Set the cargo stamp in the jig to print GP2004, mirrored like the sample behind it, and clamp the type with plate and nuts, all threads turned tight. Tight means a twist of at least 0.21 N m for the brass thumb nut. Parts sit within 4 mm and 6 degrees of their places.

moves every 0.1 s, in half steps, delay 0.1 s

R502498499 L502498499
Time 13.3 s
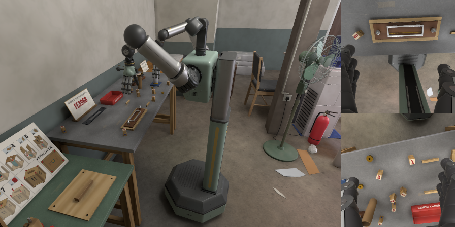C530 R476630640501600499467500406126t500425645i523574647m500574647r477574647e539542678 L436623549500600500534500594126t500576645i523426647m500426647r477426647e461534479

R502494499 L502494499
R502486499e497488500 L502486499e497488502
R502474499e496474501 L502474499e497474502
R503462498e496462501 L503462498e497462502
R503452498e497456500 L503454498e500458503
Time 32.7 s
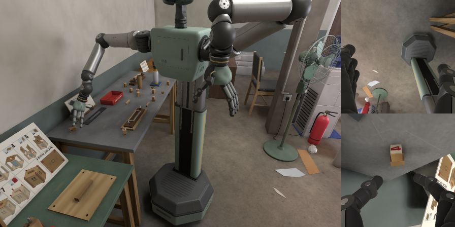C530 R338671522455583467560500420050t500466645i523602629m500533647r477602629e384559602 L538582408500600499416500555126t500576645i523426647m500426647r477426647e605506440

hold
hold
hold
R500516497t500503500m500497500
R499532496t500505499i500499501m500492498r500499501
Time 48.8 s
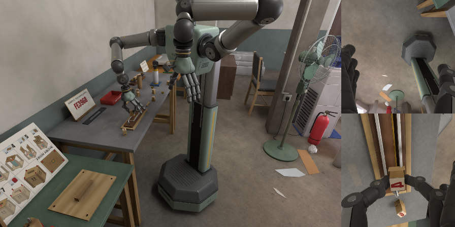C530 R431666546516599495596483479015t500481644i523588640m500514645r477578645e403567615 L510582436499600500440500580126t500576645i523426647m500426647r477426647e584506445

hold
R499504498
R496510495502502499500
R495516494
R495520494
R498518497e501506487
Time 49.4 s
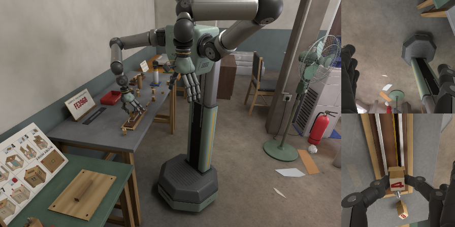C530 R431668545517599496596483478015t500481644i523588640m500514645r477578645e403568613 L510582436499600500440500580126t500576645i523426647m500426647r477426647e584506445

R502512499500500500500e499498488
R500508500e500502490
R500506503
R500502503
R497500502
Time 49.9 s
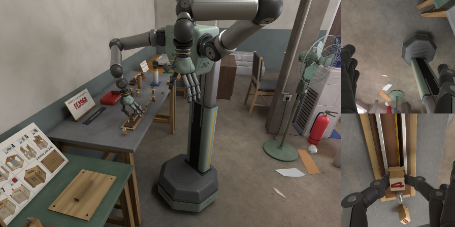C530 R430672544517599496596483478015t500481644i523588640m500514645r477578645e403569611 L510582436499600500440500580126t500576645i523426647m500426647r477426647e584506445

R497500502501500502500
R500500503501500504500
R503500500501500509500
R506502501503500515500
R507504500504500516500
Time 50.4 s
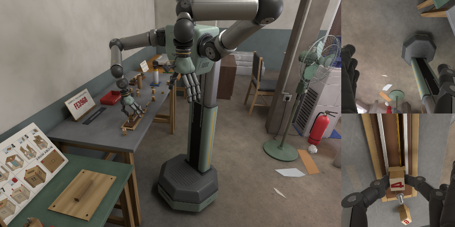C530 R430672544513599497597486478015t500481644i523588640m500514645r477578645e403569610 L510582436499600500440500580126t500576645i523426647m500426647r477426647e584506445

R506506498503500515500
R505506496501500512500
R503506498500500507500
R503504500
R501504502
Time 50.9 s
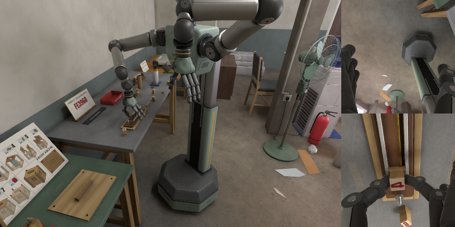C530 R431674543502600499597498477015t500481644i523588640m500514645r477578645e404570604 L510582436499600500440500580126t500576645i523426647m500426647r477426647e584506445

hold
hold
R501502502t500519492m500471484
Rt500507498m500489496
Rt500499500m500500501
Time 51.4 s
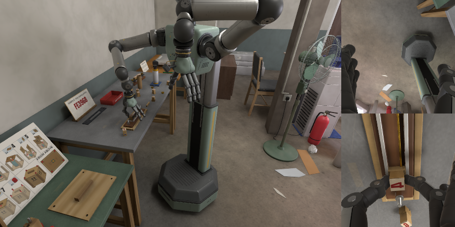C530 R431675543502600499597498477015t500481644i523588640m500514645r477578645e404570604 L510582436499600500440500580126t500576645i523426647m500426647r477426647e584506445

Rm500501500
Rt500499500
R502500503m500500499
Rt500497500m500502500
R501498502t500492500i500505497m500509500r500508496
Rt500486500i500507495m500515500r500514493
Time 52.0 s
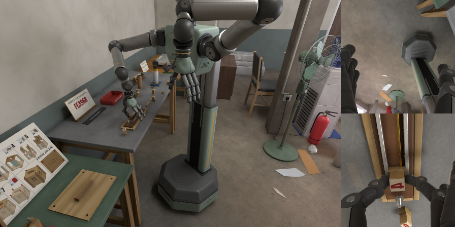C530 R431675543502600499597498478022t500478644i523589640m500518646r477578645e404571604 L510582436499600500440500580126t500576645i523426647m500426647r477426647e584506445

Rt500486501i500510493m500515501r500514492
Rt500487501m500513501r500513491
Rt500493501i500507494r500512491
Ri500507494
R501494504500502500500t500504500m500496500r500507495
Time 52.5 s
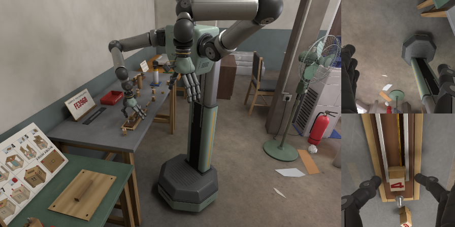C530 R431675543502600499597498478055t500463645i523597634m500535647r477598633e404571604 L510582436499600500440500580126t500576645i523426647m500426647r477426647e584506445

R502480513500508500500t500505500
R502468530500520500500t500505500m500495500
R500466564500542500500t500505500m500495500
R499470597500564500500t500505499m500493499
R500480616498580501500t500501500m500499500e514482618
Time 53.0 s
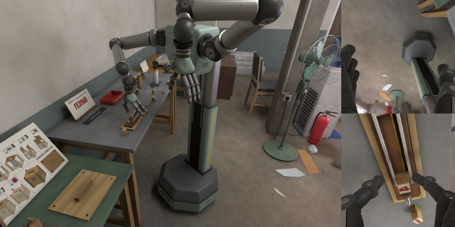C530 R431668553501600499589498455045t500468645i523603629m500530647r477603629e403568612 L510582436499600500440500580126t500576645i523426647m500426647r477426647e584506445

R500490623500586500500t500501500m500499500
R499494629500590500500t500501500
R495496630501592502500
R494496632500594500500
R491496632500594500500t500501500
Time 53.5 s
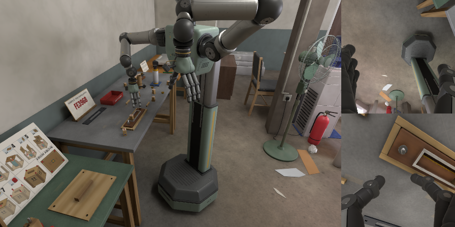C530 R430666587500600499526499404041t500469645i523603629m500528647r477603629e413564648 L510581436499600500440500580126t500576645i523426647m500426647r477426647e584506445

R487496633500592500500
R481496632500594500500
R479496631500594500500
R475496626501592502500e606470569
R470496625502592499500e596480551
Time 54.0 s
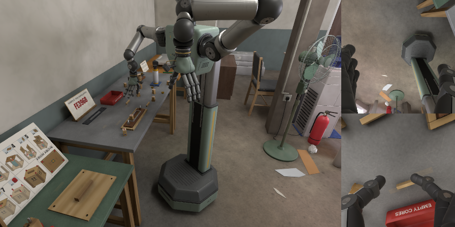C530 R425665622499600499441499419040t500470645i523603629m500528647r477603629e442554680 L510581436499600500440500580126t500576645i523426647m500426647r477426647e584506445

R465496626500594500500e588484540
R462494626500594500500e569488527
R458494624500592500500e552492517
R457496618501588502500e531498509
R459498614501586502500e522504506
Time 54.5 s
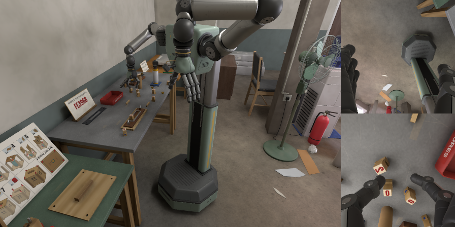C530 R414664656500600500400500494040t500470645i523603629m500528647r477603629e464550691 L510582436499600500440500580126t500576645i523426647m500426647r477426647e584506444

R463500603500578500500e510508503
R470506585500564500500e501512502
R481514556501542502500e490508497
R491516529501522502500e492506499
R497508510501508502500
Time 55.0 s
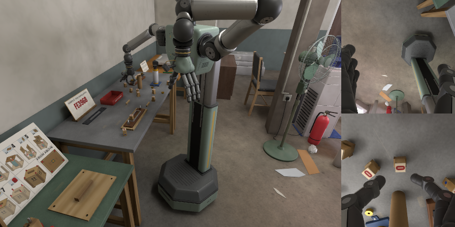C530 R406667679500600500414500551040t500470645i523603629m500528647r477603629e466552691 L510581437499600499440500580126t500576645i523426647m500426647r477426647e584506445

hold
hold
hold
hold
hold
R504498499
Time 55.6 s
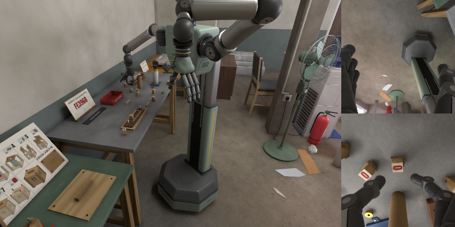C530 R405667679499600500415499552040t500470645i523603629m500528647r477603629e465553691 L510581436499600500440500580126t500576645i523426647m500426647r477426647e584506445

hold
hold
R500510497500502500500
R499524496
R496538495500502500500
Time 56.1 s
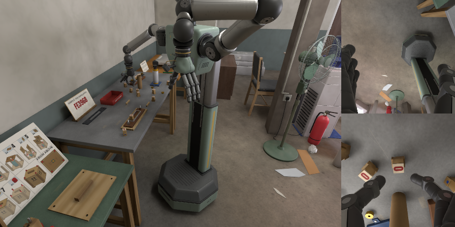C530 R406669679500600500415499553040t500470645i523603629m500528647r477603629e465553691 L510581436499600500440500580126t500576645i523426647m500426647r477426647e584506445

R496546495
R499540498500502500500
R503526500
R504512499
hold
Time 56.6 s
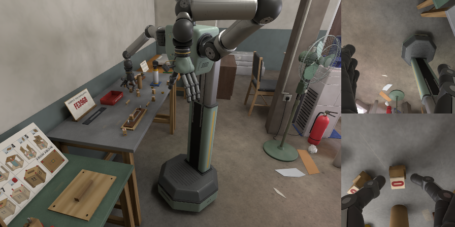C530 R405679678500600500416500554040t500470645i523603629m500528647r477603629e458555689 L510582436499600500440500580126t500576645i523426647m500426647r477426647e584506445

hold
hold
Rt500502500m500498500
Rt500505500m500495500
Rt500509500m500492500
Rt500511500m500489500
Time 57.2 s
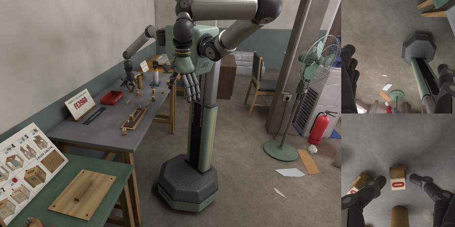C530 R405679678500600500416500554035t500472645i523603629m500525647r477603629e458555689 L510581436499600500440500580126t500576645i523426647m500426647r477426647e584506445

Rt500503499m500496499
Rt500512496i500498502m500481493r500498502
Rt500502500i500500499m500498500r500500499
Rt500501500
Rt500512496i500499501m500484494r500499501
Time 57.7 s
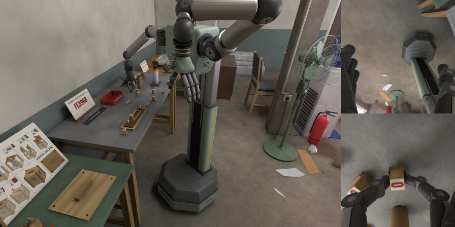C530 R405679678500600500416500554019t500480644i523601631m500517646r477601631e458555689 L510581436499600500440500580126t500576645i523426647m500426647r477426647e584506445

Rt500523489i500497502m500466481r500497502
Rt500528486i500495504m500460474r500495504
Rt500526487i500493505m500463476r500493505
Rt500526487i500494505m500462476r500494505
Ri500493505m500462477r500493505
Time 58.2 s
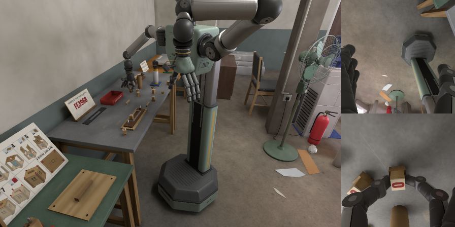C530 R405679678500600500416500554015t500482644i523594636m500515645r477594636e458555689 L510581436499600500440500580126t500576645i523426647m500426647r477426647e584506445

Rt500525488i500493504r500493504
R503496500i500496503m500463477r500496503
R503486500i500496502r500496502
R502472499i500495503m500463478r500495503
R502454499i500498501r500498501
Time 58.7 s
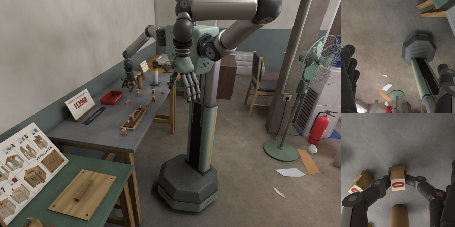C530 R405677678500600500416500554015t500482644i523587641m500515645r477587641e458555689 L510581436499600500440500580126t500576645i523426647m500426647r477426647e584506445

R503440500t500524488i500497501r500497501e531490512
R503436500i500498501r500498501e533492511
R502440499
R502454499i500496502r500497502
R502470499i500497501r500497501
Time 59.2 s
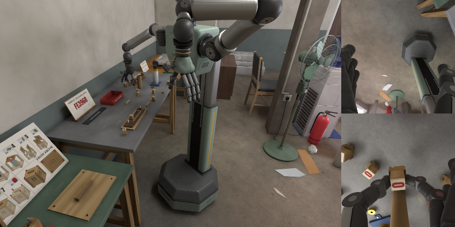C530 R405662678499600500416499554015t500482644i523583643m500515645r477583643e466552691 L510581436499600500440500580126t500576645i523426647m500426647r477426647e584506445

R502484499
Rt500524489i500498501
Ri500498501r500498501
hold
hold
B503505504
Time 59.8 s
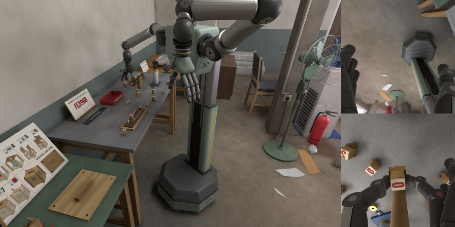C530 R405660678500600500416500554015t500482644i523578645m500515645r477578645e467551692 L510581436499600500440500580126t500576645i523426647m500426647r477426647e584506445

B509513510
B516523518
R503494490 B523532525
B528540530
B531546535
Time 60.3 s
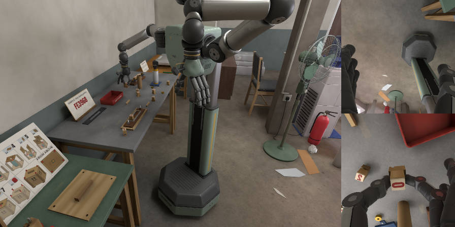C530 R399660657500600500413500549015t500482644i523578645m500515645r477578645e462551677 L519581422499600499435500576126t500576645i523426647m500426647r477426647e591506436

B534551539
B536554542
B536555542
B535554541
B533550539
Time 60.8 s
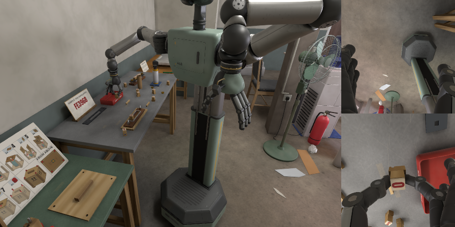C530 R391660599500600500406500535015t500482644i523578645m500515645r477578645e451551631 L546582386500600499424500565126t500576645i523426647m500426647r477426647e614506412

B531546536
B528541532
B523534527
B517525520
B511516513
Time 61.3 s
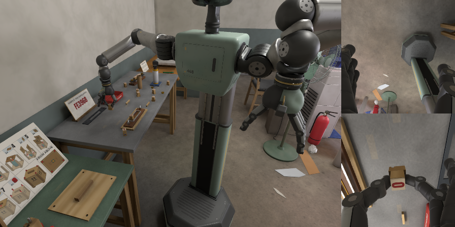C530 R392659554500600501403499523015t500482644i523578645m500515645r477578645e446551590 L571582360499600500417500555126t500576645i523426647m500426647r477426647e637506394

B505507506
hold
hold
hold
hold
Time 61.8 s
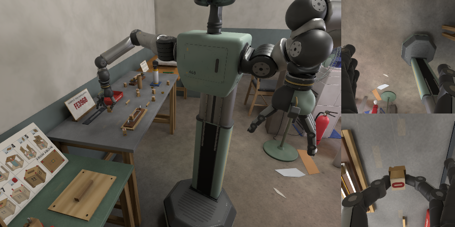C530 R392660549500600500402500522015t500482644i523578645m500515645r477578645e446551583 L574581359500600499416500554126t500576645i523426647m500426647r477426647e641506392

hold
hold
hold
hold
hold
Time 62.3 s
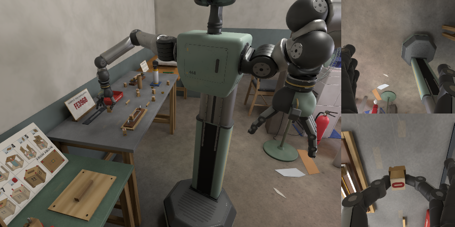C530 R392660548500600500402500522015t500482644i523578645m500515645r477578645e446551583 L574582358500600499416500554126t500576645i523426647m500426647r477426647e641506391

R513498511
R528498519500500497500
R548498529499500496500
R566500536500500493500
R584502538500500493500
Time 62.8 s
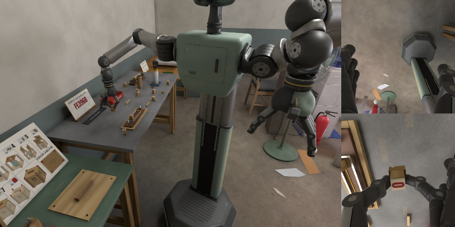C530 R399660553502600500402502522015t500482644i523578645m500515645r477578645e450550586 L574582358500600499416500554126t500576645i523426647m500426647r477426647e641506391

R598504530500500490500e559488531
R602506508500502490500e548494522
R594512484500502490500e533498515
R581518472499500491500e517506507
R562524473500500493500
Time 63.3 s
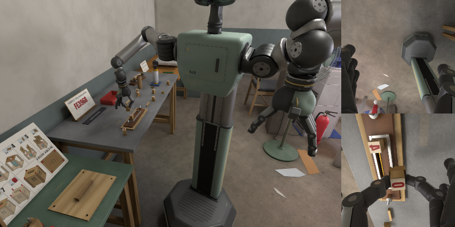C530 R425662556511599500403510522015t500482644i523578645m500515645r477578645e463547592 L575582358500600499416500554126t500576645i523426647m500426647r477426647e641506391

R537526483
R517524493
R506514498
hold
hold
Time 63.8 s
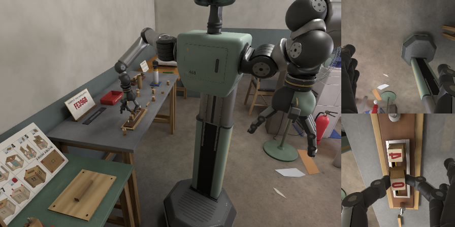C530 R432668552513599500403513523015t500482644i523578645m500515645r477578645e462550592 L574581358500600499416500554126t500576645i523426647m500426647r477426647e641506391

hold
R499502488498500501500
R496508478497500502500
R497510482
R498510494
R500508500
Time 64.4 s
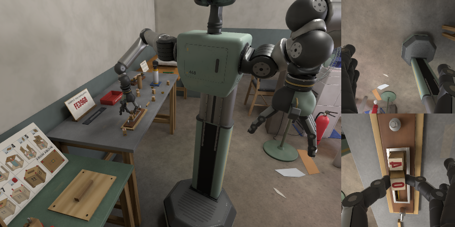C530 R431670549512599499403512522015t500482644i523578645m500515645r477578645e461551591 L574582358500600499416500554126t500576645i523426647m500426647r477426647e641506391

R501506502
R498502501
R498500501
R498500501500500503500
R501500502502500506500
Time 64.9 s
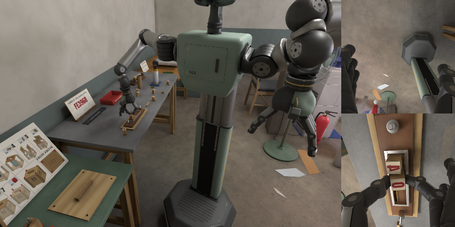C530 R430671549512599499403512522015t500482644i523578645m500515645r477578645e459552590 L574582358500600499416500554126t500576645i523426647m500426647r477426647e641506391

R504500502503500510500
R506502501502500513500e525506511
R507504500502500516500
R508506497504500516500
R506506498504500512500
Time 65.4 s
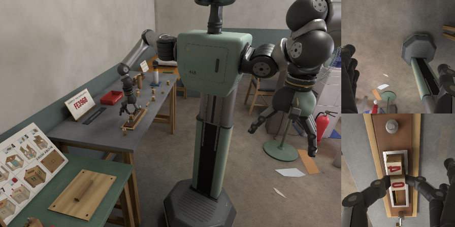C530 R431672548503600501403502523015t500482644i523578645m500515645r477578645e464552593 L574582358500600499416500554126t500576645i523426647m500426647r477426647e641506391

R504506495500500507500
R502506496
R502504499
hold
hold
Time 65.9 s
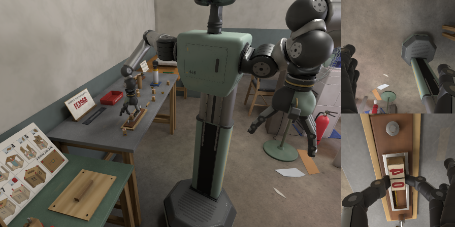C530 R431674548496600502403496523015t500482644i523578645m500515645r477578645e466553593 L574582358500600499416500554126t500576645i523426647m500426647r477426647e641506391

R503500500
hold
Rt500518493m500471485
R501500502t500506498m500489496
Rt500499500m500500501
Rm500501500
Rt500499500
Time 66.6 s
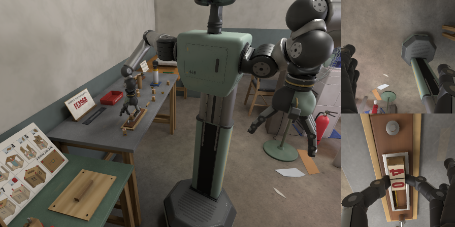C530 R431674547496600502403496523018t500481644i523578645m500516646r477578645e465553593 L574582358500600499416500554126t500576645i523426647m500426647r477426647e641506391

Rm500500499
Rt500497500m500502499
Rt500492500i500508496m500508500r500508496
Rt500486500i500514492m500514500r500514492
Rt500486501i500514492m500514501r500514492
Rt500487501i500513491m500512501r500513491
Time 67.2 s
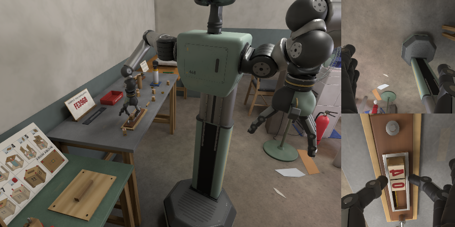C530 R431674547496600502403496523037t500472644i523587641m500527646r477586641e465553593 L574582358500600499416500554126t500576645i523426647m500426647r477426647e641506391

Rt500492501i500512491r500513491
Ri500510492r500510492
R503498500t500498500m500502500
R503488500i500504497r500503497
R501472502
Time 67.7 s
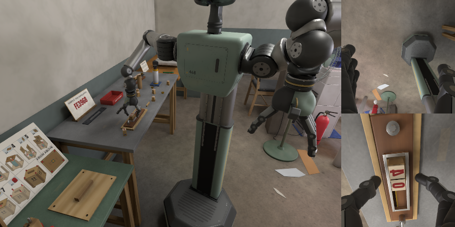C530 R431674547496600502403496523056t500462645i523601630m500536647r477601630e465553593 L574582358500600499416500554126t500576645i523426647m500426647r477426647e641506391

R501454502r500501499
R501442502
R503446500e521476505
R503460500e514488502
R501478502
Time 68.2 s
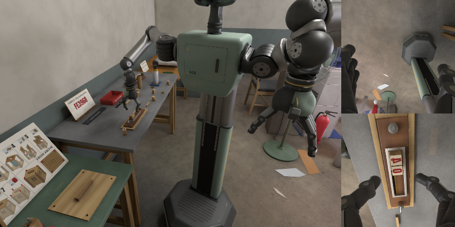C530 R432661547496600502403496523057t500462645i523603629m500536647r477602629e470547594 L574582358500600499416500554126t500576645i523426647m500426647r477426647e641506391

R501492502
hold
hold
hold
hold
R501498502 B499499499
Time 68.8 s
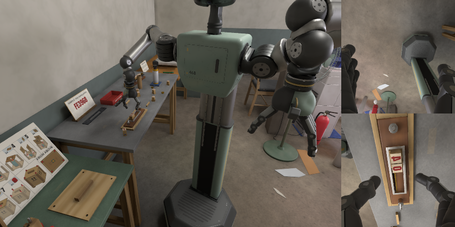C530 R431660547497600502403496523057t500462645i523603629m500536647r477602629e471546594 L574582358500600499416500554126t500576645i523426647m500426647r477426647e640506391

B496494495
B489485488
B481475480
B474467473
B469461467
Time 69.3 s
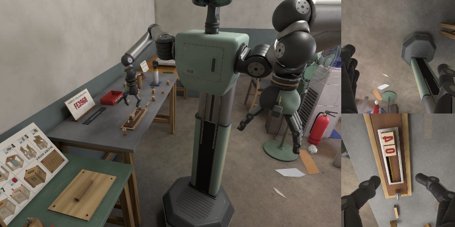C530 R431659561496600503404496527057t500462645i523603629m500536647r477602629e472546604 L566582365499600500418499558126t500576645i523426647m500426647r477426647e635506396

B465455462
B462451459
B460450457
B459449456
B461451458
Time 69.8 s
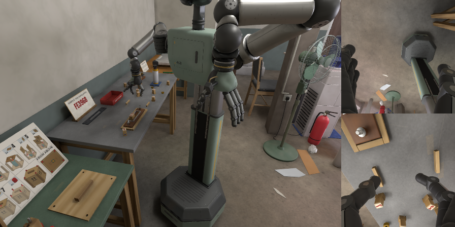C530 R432660611497600503409496541057t500462645i523603629m500536647r477602629e479546645 L535582398500600500428500569126t500576645i523426647m500426647r477426647e610506415

B463454461
B466458464
B472464469
B478471475
B484479482
